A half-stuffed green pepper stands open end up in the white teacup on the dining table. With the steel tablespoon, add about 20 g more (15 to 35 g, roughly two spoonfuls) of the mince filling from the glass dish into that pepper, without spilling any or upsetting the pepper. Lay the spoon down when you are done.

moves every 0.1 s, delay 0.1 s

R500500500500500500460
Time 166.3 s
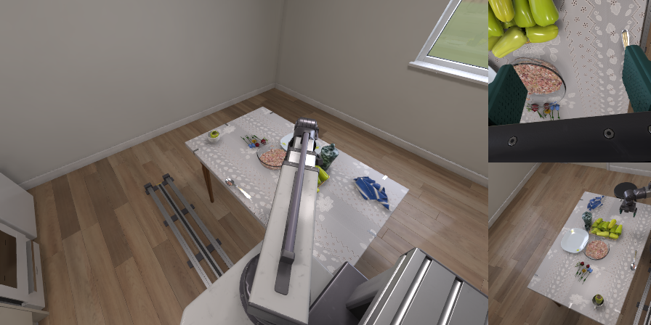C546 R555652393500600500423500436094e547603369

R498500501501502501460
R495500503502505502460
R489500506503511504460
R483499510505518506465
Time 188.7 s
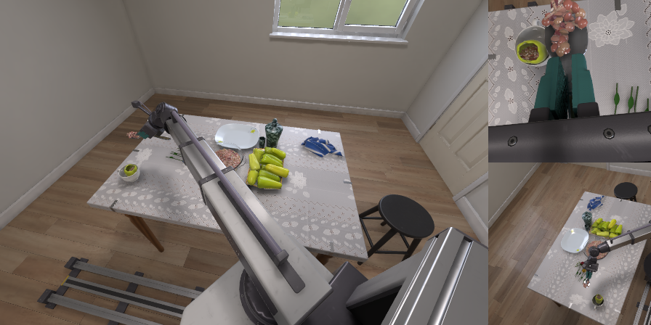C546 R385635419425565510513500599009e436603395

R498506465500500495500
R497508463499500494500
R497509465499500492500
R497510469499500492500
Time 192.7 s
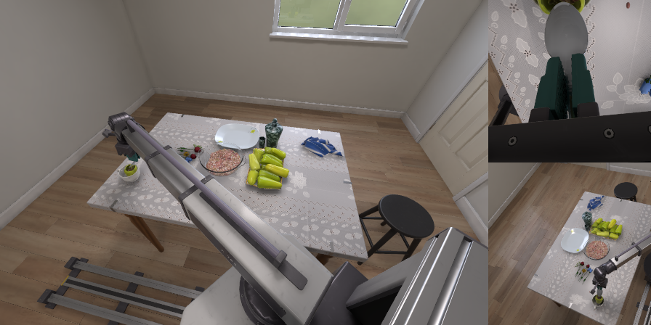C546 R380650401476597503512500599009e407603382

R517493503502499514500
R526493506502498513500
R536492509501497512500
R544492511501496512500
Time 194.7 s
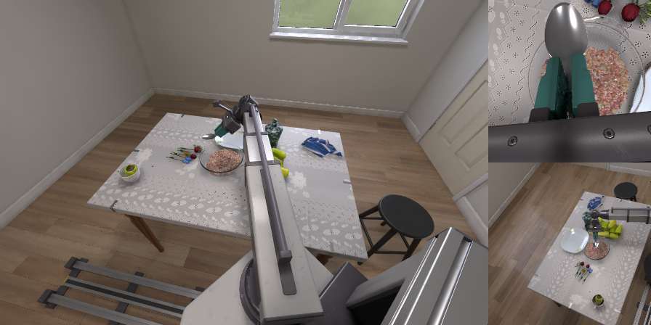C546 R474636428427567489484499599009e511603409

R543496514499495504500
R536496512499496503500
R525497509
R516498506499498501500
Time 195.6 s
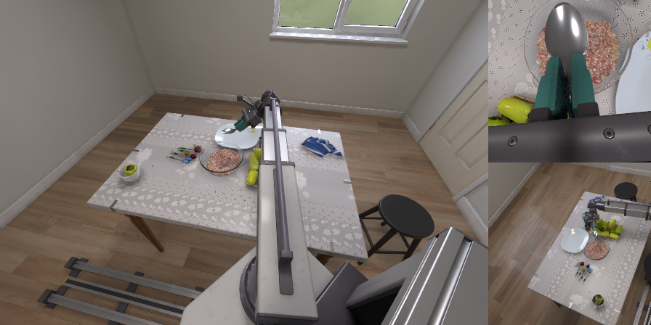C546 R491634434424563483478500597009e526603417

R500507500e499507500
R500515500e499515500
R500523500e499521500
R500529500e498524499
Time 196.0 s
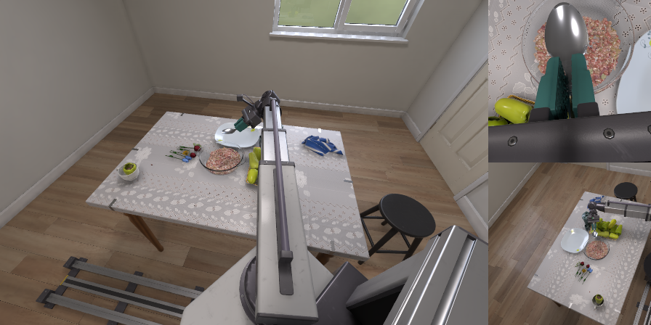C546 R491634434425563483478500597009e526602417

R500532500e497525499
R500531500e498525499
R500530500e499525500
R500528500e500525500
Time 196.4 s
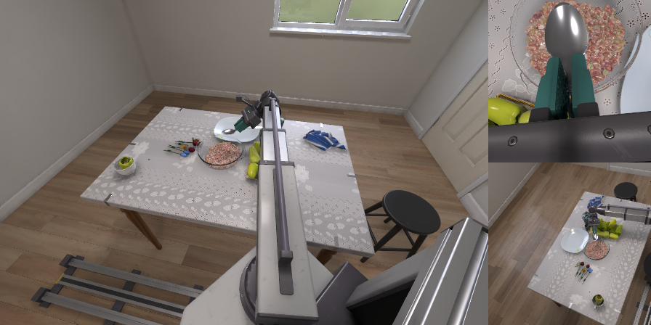C546 R491635434426565483478500597009e526603417

R500529500e499525500
R500528500e500525500
R500525500e501525500
R500519500e502522500
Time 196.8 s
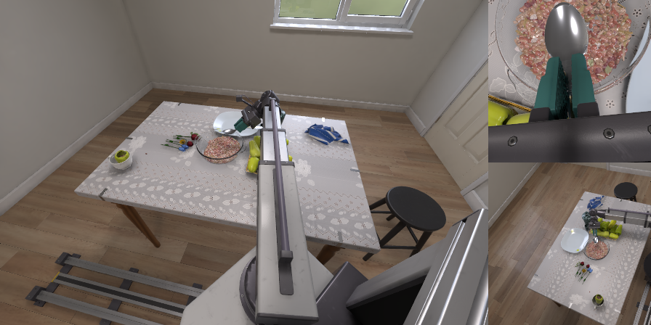C546 R491634434425564483478500597009e526603417

hold
R500503500
hold
hold
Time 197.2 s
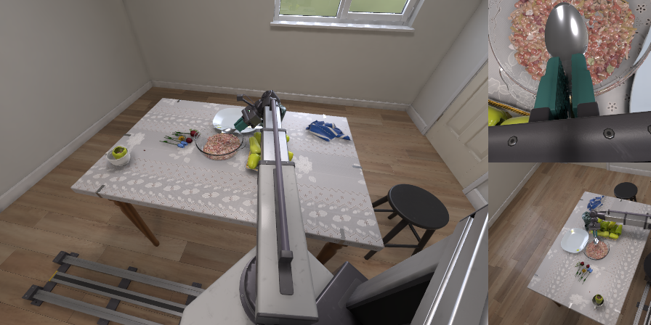C546 R491634434424563483478500597009e526603417

hold
R499505498501500496500
R498511496502500492500
R496517494503500487500
R496520492504500483500
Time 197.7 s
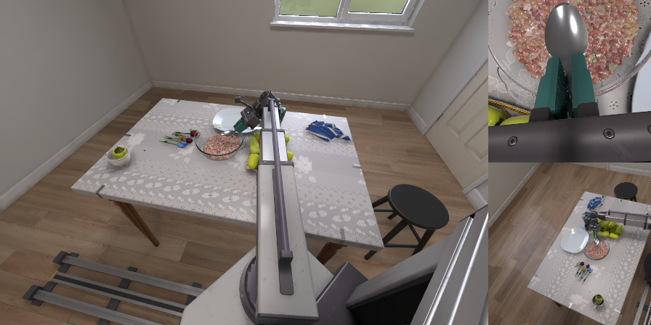C546 R490638432433572485478500597009e523603415

R495521491504500482500
R494519492504500482500
R493515494504500485500
R491511497503500488500
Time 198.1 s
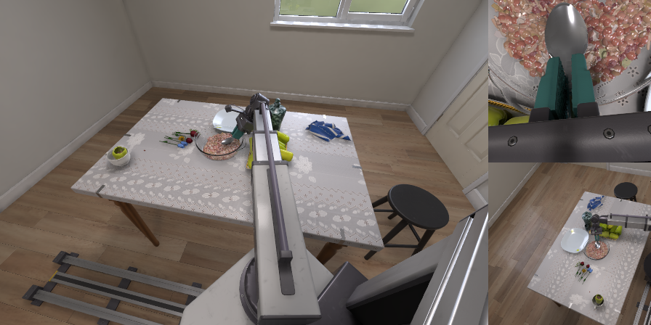C546 R488645429450586489478500597009e514603410

R490508497502500491500
R489506498502500493500
R487504497502500495500
R486503497501500496500
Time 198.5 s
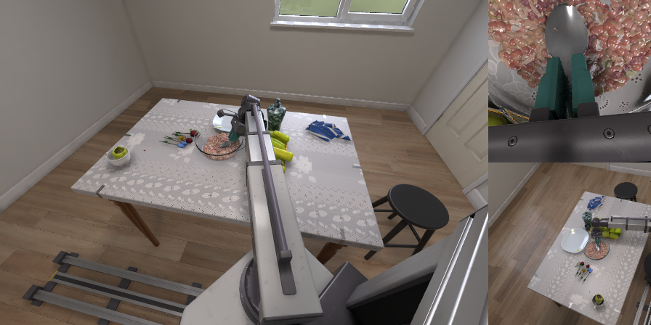C546 R484647429457590491477499597009e506603408

R486502497
R486501497
R485500496
R485500496
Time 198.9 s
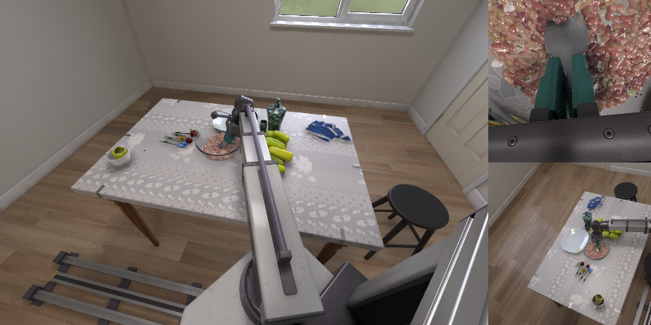C546 R477647427459591491478500597009e501603407

R485500496
R486500497
R487499497500500501500
R487498497500500503500
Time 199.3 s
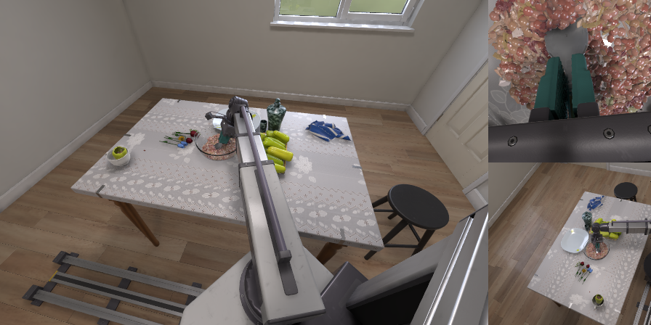C546 R472647426459591491478500597009e496603406

R488496497499500505500
R490494498498500507500
R494493499498500508500
R498492500498500510500
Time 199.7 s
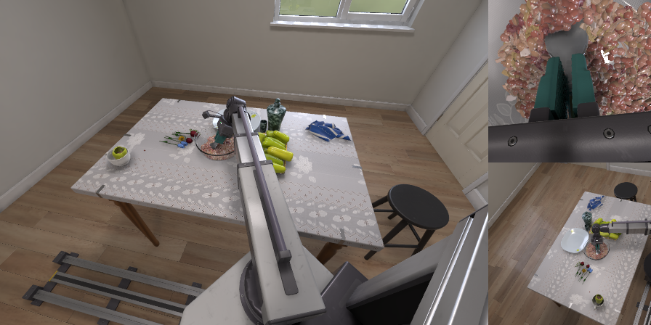C546 R469645425451586489478499597009e496603406

R501489500497500512500
R504485501496500515500
R507481502496500517500
R508478502496500518500
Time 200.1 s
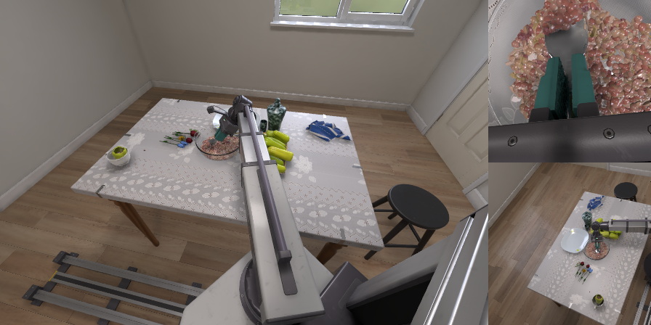C546 R470640425437576486478500597009e503603407

R507480501497500516500
R504485501497500512500
R502492500
hold
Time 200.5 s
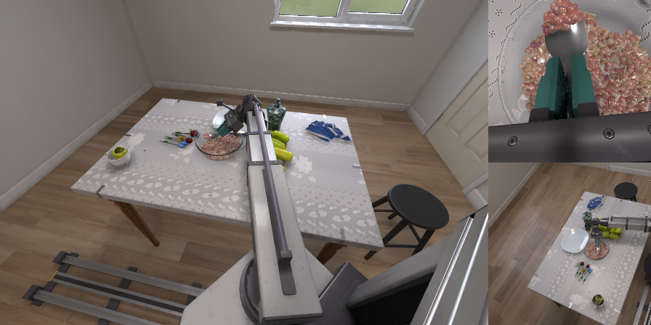C546 R472634426425564483478500598009e510603409

R500499500
hold
hold
hold
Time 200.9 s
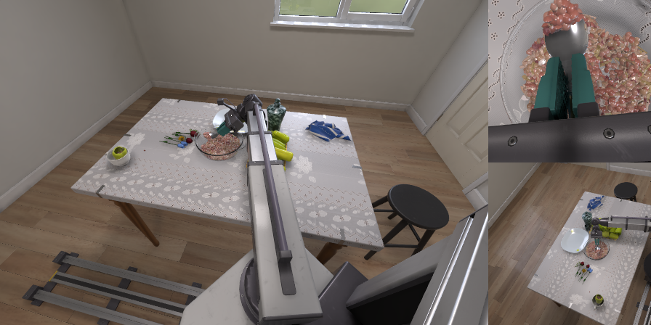C546 R472634426425564483478500598009e510603409

R500498500
R500493500e501493500
R500485500e501485500
R500477500e501479500
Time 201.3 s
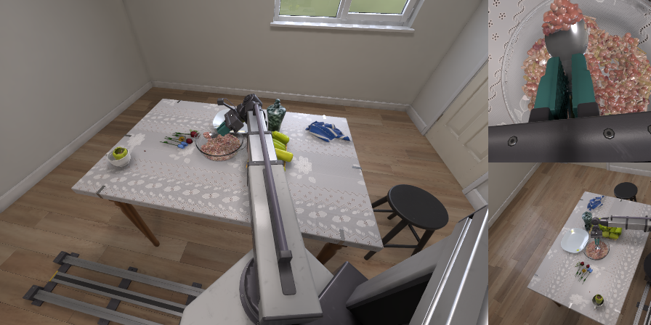C546 R472634426425564483478500598009e510603409

R500470500e502475500
R500467500e503475500
R500468500e503475500
R500470500e501475500
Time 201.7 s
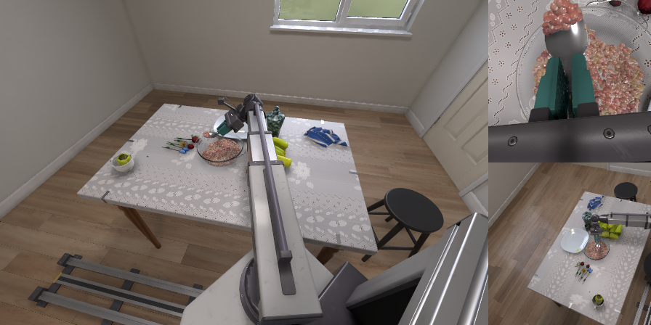C546 R472633426423562483478500598009e510604409

R500472500e501476500
R500471500e501475500
R500471500e501475500
R500475500e500476499
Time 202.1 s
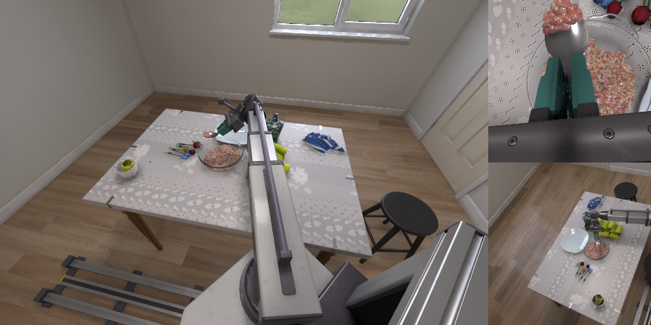C546 R472633426424562483478500598009e510603409

R500482500e499479499
R500491500
R500498500500500500500
hold
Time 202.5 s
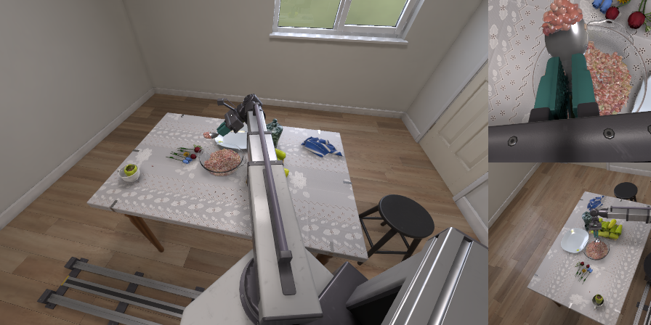C546 R472634426425564483478500598009e510603409

hold
hold
R495500500500501500500
R489500499
R478500499500503500500
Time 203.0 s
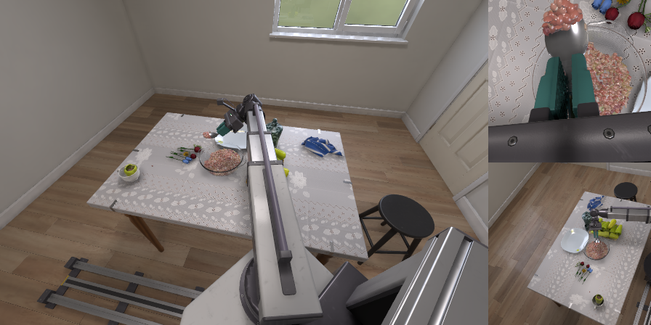C546 R469634426425564484479500598009e508603409

R469500499500504500500
R458499499501505501500
R451499498501506501500
R446499498500507500500
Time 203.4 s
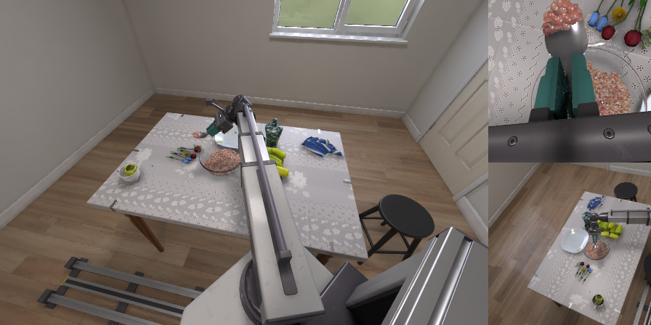C546 R455634425424564489485499599009e496603406

R443500498500507500500
R442499499500507500500
R442499499500507501500
R442499498500507501500
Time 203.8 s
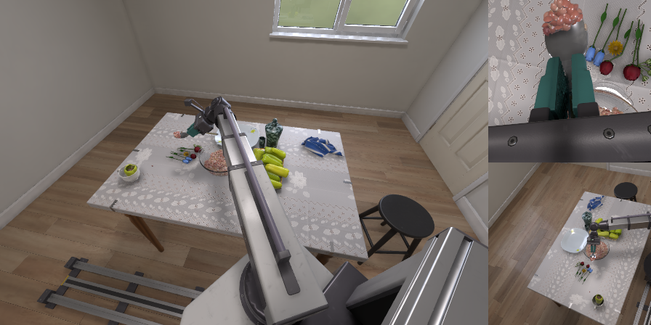C546 R433634425423564496494500600009e477603403

R442500498501507501500
R442499498501507500500
R442499498500507500500
R443499499500507500500
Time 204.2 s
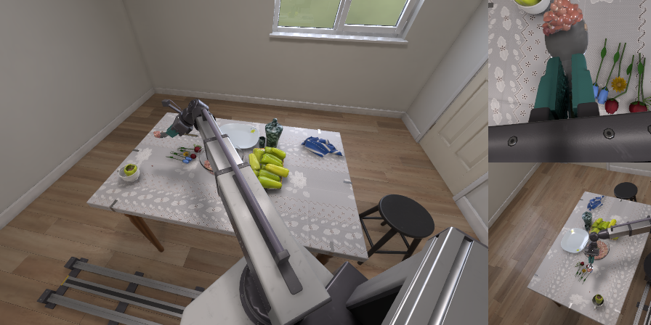C546 R407634424423564504504500600009e458603400

R446499499500506501500
R453499499500505501500
R460499499500505500500
R471499499
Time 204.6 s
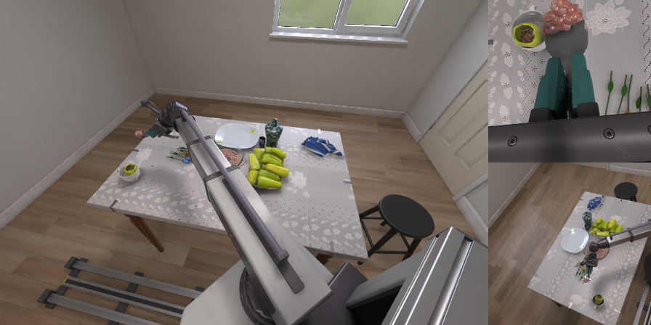C546 R389634424423563509511500599009e441603398

R481499499501502500500
R491499499
R497500500
hold
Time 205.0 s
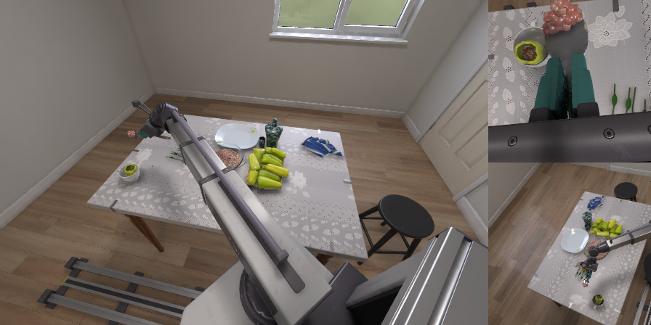C546 R386634424423563510512499599009e437603398

hold
hold
R500501495499501500500
R500502488499501499500
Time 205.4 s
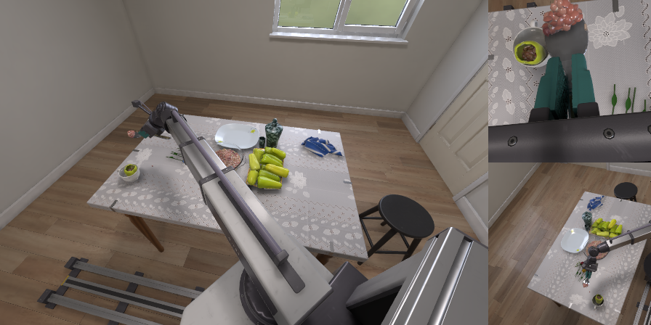C546 R386634423424564510513500599009e437603397

R499504479499500497500
R498506472499500496500
R497507467499500495500
R497508465499500494500
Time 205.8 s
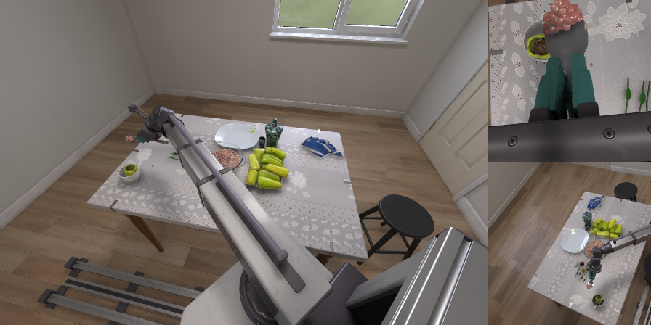C546 R385636413427567510513500599009e435603388

R498510467499500493500
R498511472499500492500
R497511481499500491500
R497511489499499489500
